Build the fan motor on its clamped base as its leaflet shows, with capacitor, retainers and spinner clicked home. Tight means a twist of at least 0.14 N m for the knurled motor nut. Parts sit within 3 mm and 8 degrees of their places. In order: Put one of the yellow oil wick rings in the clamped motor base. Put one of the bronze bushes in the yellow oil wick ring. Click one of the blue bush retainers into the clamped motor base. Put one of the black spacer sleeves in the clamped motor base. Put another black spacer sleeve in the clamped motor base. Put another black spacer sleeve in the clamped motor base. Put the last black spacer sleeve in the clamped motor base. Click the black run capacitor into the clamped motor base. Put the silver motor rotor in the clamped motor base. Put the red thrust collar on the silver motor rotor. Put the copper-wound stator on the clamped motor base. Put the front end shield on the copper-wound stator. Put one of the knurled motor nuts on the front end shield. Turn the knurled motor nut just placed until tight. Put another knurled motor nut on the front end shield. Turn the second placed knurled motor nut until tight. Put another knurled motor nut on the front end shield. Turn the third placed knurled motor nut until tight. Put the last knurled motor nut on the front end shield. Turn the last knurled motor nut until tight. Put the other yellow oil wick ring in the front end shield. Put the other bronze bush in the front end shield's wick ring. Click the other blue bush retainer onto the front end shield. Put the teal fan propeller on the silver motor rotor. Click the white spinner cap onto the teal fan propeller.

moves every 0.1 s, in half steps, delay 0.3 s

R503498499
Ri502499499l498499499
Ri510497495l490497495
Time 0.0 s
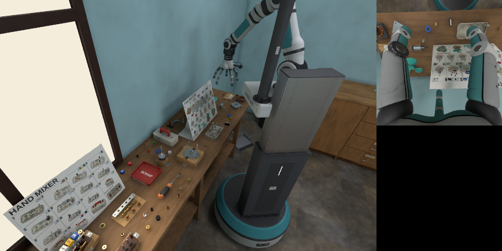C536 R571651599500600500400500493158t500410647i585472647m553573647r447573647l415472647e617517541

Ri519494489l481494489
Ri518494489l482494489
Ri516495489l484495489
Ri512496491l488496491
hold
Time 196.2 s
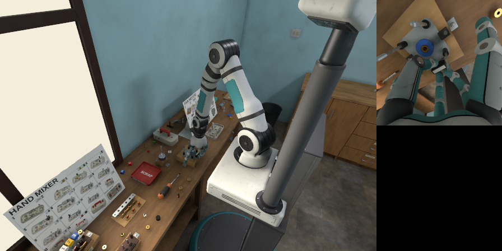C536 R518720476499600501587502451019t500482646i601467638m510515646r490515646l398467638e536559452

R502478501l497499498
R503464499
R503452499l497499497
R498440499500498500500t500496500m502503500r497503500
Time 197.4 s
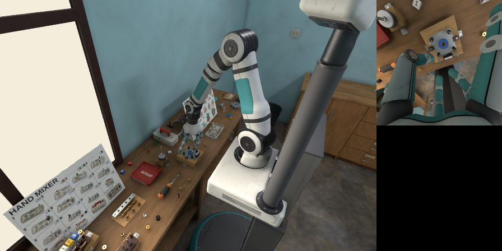C536 R505694475499600502597501476048t500467646i613464629m519526646r481526646l388463629e545546433

R393496491497460501500
R414498492499468502500
R442502495499474502500
R469504498499482502500
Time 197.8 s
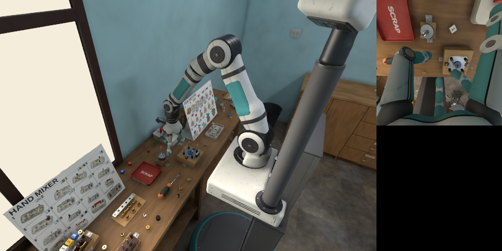C536 R478692473501600501598499519060t500462646i613464629m522531646r478531646l388463629e532552434

hold
R502500501
hold
hold
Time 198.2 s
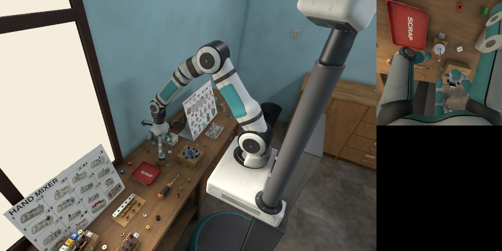C536 R464693471501600500592499538060t500462646i613464629m522531646r477531646l388463629e524557435

hold
R502518501
R501540503
R501558503
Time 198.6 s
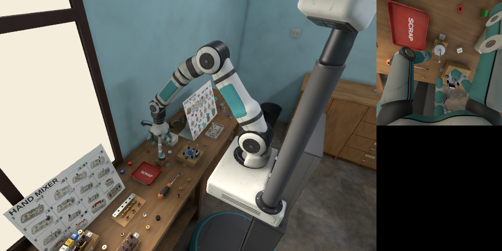C536 R464693471500600500592500539060t500462646i613464629m522531646r477531646l388463629e524557435

R501566503
R502562501
R502554501
R502544501
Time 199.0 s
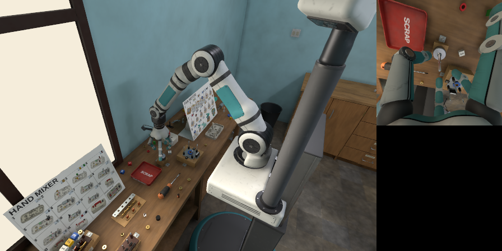C536 R463703472500600500592500538060t500462646i613464629m522531646r477531646l388463629e520561437

R504534501
R504526499
R502522501
R502518501
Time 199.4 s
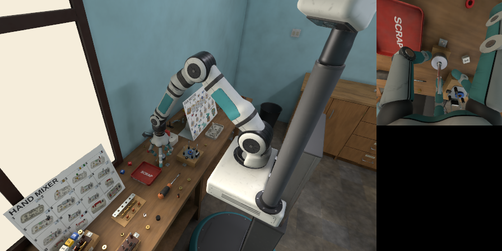C536 R463715472500600500592500538060t500462646i613464629m522531646r477531646l388463629e514568441

R502512501
R502506501
hold
hold
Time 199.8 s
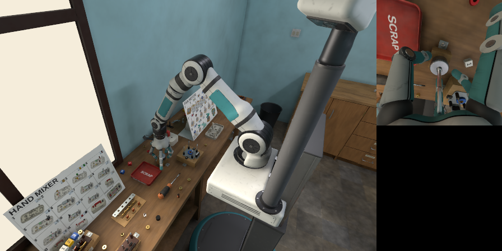C536 R463720472500600500592500538060t500462646i613464629m522531646r477531646l388463629e511572443

Rt500501500m500499500r501499500
Rt500504500m498497500r503496500
hold
Rt500504500m498497500r503496500
Rt500504500m498497500r503496500
Rt500504500m498497500r503496500
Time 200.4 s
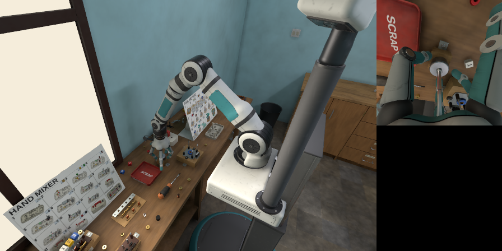C536 R463721472500600500592500538058t500463646i613464629m522530646r478530646l388463629e511572443

Rt500504500m498497500r503496500
Rt500504500m498497500r503496500
Rt500504500m498497500r503496500
Rt500504501m498497501r501500500
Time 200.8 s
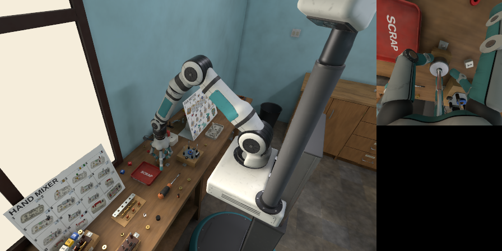C536 R463721472500600500592500538047t500469646i613464629m519527646r482525647l388463629e511572443

Rt500499500m497497500r500500499
Rt500502499m499499499r502497499
Rt500506497i497501503m497496498r505493498l503501502
Rt500509496i494502505m497495497r505492497l506502505
Rt500509496i494502505m496494497r505492496l506502505
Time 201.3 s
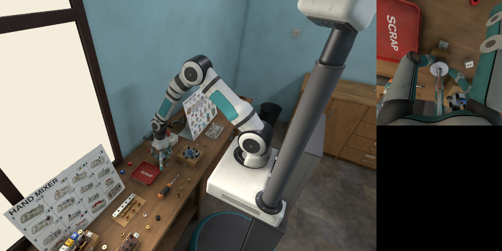C536 R463721472500600500592500538042t500471647i613464629m517523647r483523647l388463629e511572443

Ri494502505l506502505
Ri494502505l506502505
Rt500510496i494502505m495494497r506492496l506502504
Ri494502504r506491496l506502504
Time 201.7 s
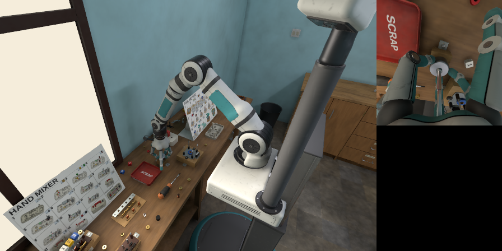C536 R463721472500600500592500538039t500473646i607465634m517523646r484522647l393465634e511572443

R502496501i494502504l506502504
R502488501i494502504l507502504
R502480501t500509496i493502504r505492496l507502504
R502472501t500510496i495501503r506491496l507502504
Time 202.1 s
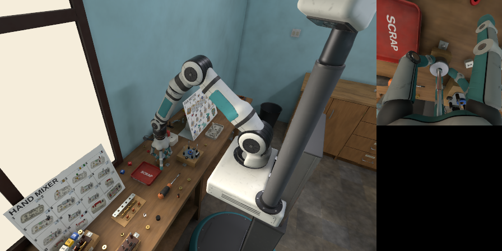C536 R463721472500600500592500538039t500473646i600468639m517523646r484522647l400468639e511572443

R502468501t500509496r505492496l506502503
R503458499t500510496i498501501r506491496
R504448499t500511495m495493496
R512434502500498500500
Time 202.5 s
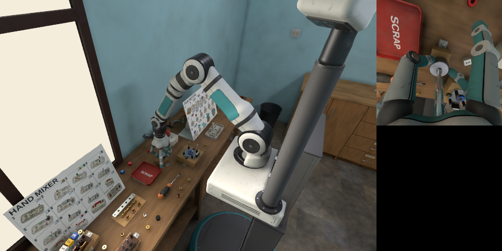C536 R463717472500600500592500538039t500473646i593470644m517523646r484522647l408470644e512570442

R527424507500496500500i499500500
R558422516500492500500i499500500m495494497
R591428525498490499500
R613440528498488499500i498501501
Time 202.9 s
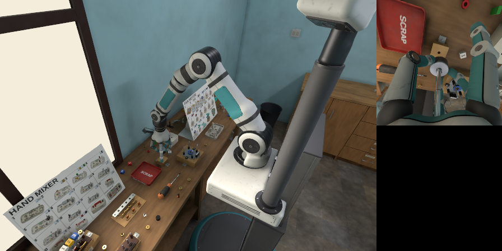C536 R465704472500600501592500540039t500473646i592470644m517522646r484522647l411471645e518563439

R620452531500488500500
R622466532501486498500
R617484528501486498500
R584526520501492498500
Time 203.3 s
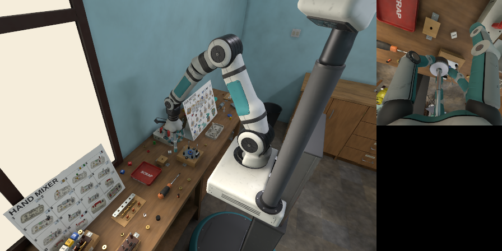C536 R486690477499600500588501547039t500473646i590471645m516523646r484522647l411471645e534551435

R545562511499496497500
R517570506
R506560502
R503546499
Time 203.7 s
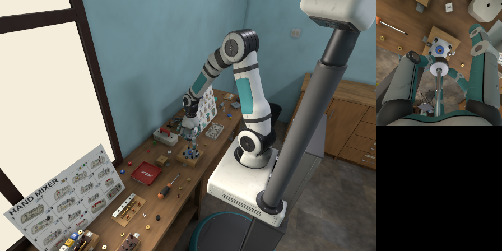C536 R507692482499600500584501554039t500473646i589471645m516523646r484522647l411471645e546546435

R503532499
R503516499502500501500
Rr506490495
hold
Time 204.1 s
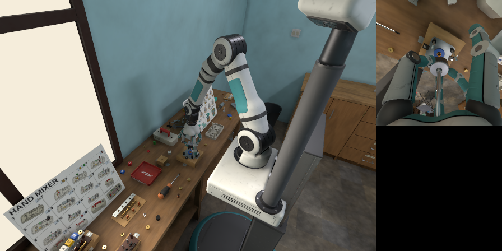C536 R508705483500600499584500554039t500473646i589471645m516523646r484522647l411471645e540552444

hold
R498498499498500495500
R498502499496500492500
R500504500498500495500
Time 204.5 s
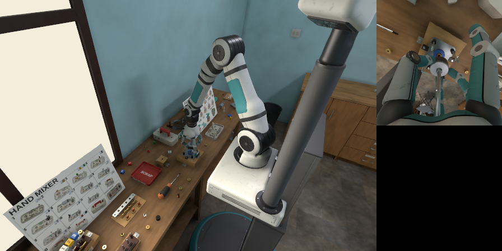C536 R508706483500600500584500554039t500473646i589471645m516523646r484522647l411471645e539554445

R503504499
R503506499
R503506499
R502506501
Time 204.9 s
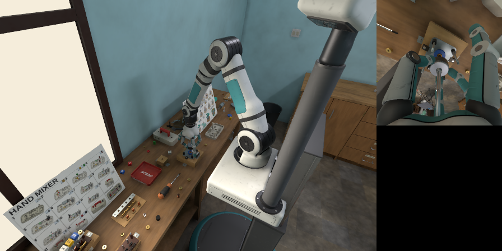C536 R507707483504600498584498554039t500473646i589471645m516523646r484522647l411471645e537555446

R502506501
hold
hold
hold
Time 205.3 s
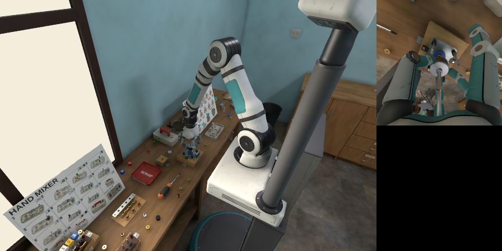C536 R507708483504600498584498554038t500473646i589471645m516523646r484522647l411471645e536556447

R503500499
R503494499
R503488499
R503484499
hold
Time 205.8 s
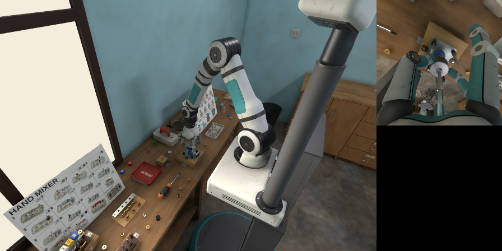C536 R507708483504600498584498554038t500473646i589471645m516523646r484522647l411471645e536556447

hold
hold
hold
R502500501
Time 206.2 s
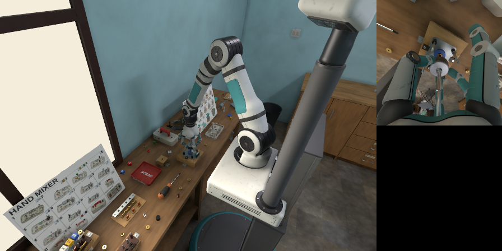C536 R507707483504600498584498554039t500473646i589471645m516523646r484522647l411471645e537555446

R502504501
R500508500
R500508500
R502508501
hold
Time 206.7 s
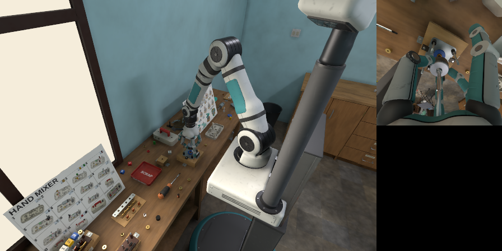C536 R507708483504600498584498554039t500473646i589471645m516523646r484522647l411471645e537555447

hold
hold
R503502499
R503508499
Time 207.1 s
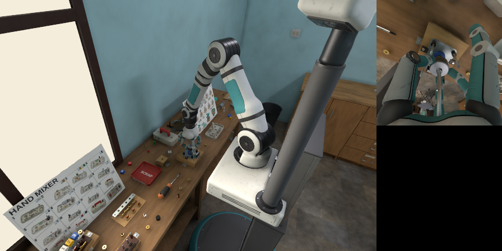C536 R507709483504600498584498554039t500473646i589471645m516523646r484522647l411471645e535557448

R502510501
R502508501
R503508499
R503510499
R502510501
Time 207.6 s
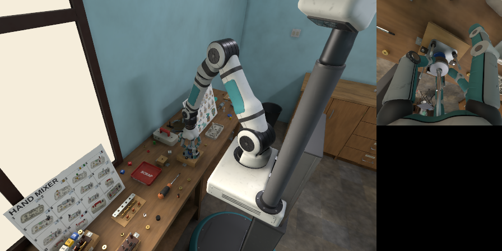C536 R507711483504600498584498554039t500473646i589471645m516523646r484522647l411471645e535558449

R502510501t500507497m496495498r504492497
Rt500503499m499498499r501497499
Rt500499500m500501500r500501500
Rr500501500
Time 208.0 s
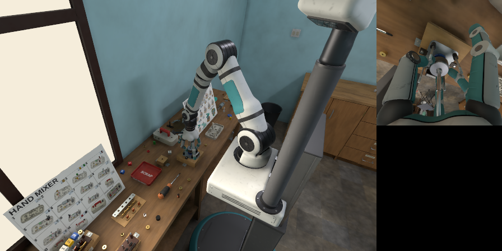C536 R507714483504600498584498554039t500473646i589471645m516523646r484522647l411471645e533559451

Rm501501500
Rt500499500r500501500
Rt500497500m502502500r498502500
Rt500494500i508497496m503504500r496506499l492497496
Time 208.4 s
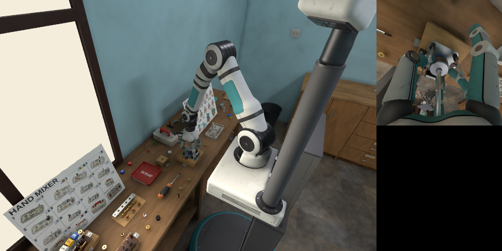C536 R507715483504600498584498554042t500471647i589471645m517524646r483523647l411471645e533560451

Ri513496492r496505499l485495491
Rt500497500i513496492l484495490
Ri513496491r499501500l486496490
Ri511496492l490497493
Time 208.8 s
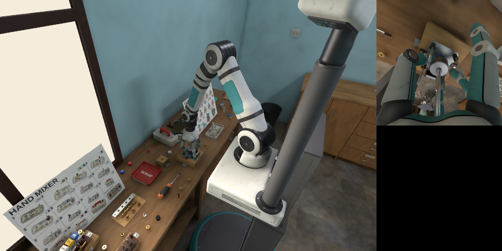C536 R507715483504600498584498554050t500467647i593470644m519526646r481526647l407470643e533560451

Ri509497493l493498494
Ri505498495
Rl498499498
R503496499i502499498
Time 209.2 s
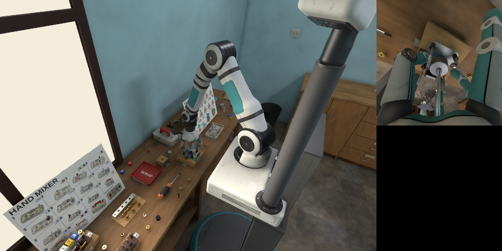C536 R507715483504600498584498554054t500465647i609465633m520528646r479528647l390464632e533560451

R503484499i502499498
R500468500
R500454500i502500498
R503446499
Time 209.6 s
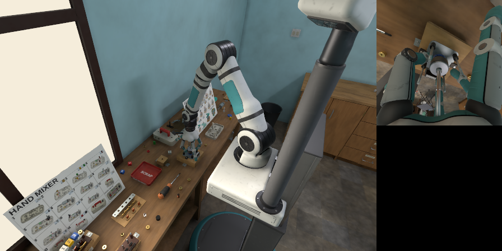C536 R507714483504600498584498554054t500465647i610464632m520528646r479528647l387463629e533560451

R503442499i501500499
R503440499
R502446501
R500454500t500502500m499499500r501499500
